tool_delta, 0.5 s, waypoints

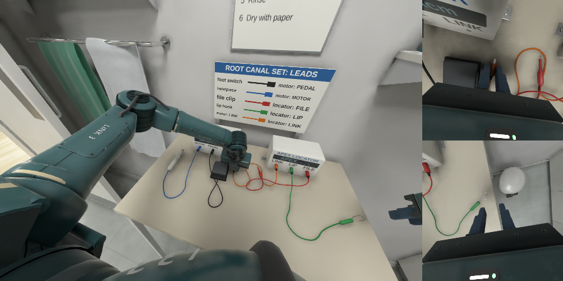R 507 387 160, 10 95 29, 95 0 -33, 30. L 105 488 412, 10 95 29, 95 0 -32, 13. Base. Camera 1353, 0 63 78, 100 0 0

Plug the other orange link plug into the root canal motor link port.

R500500500 L510492473500500500487 B500500500
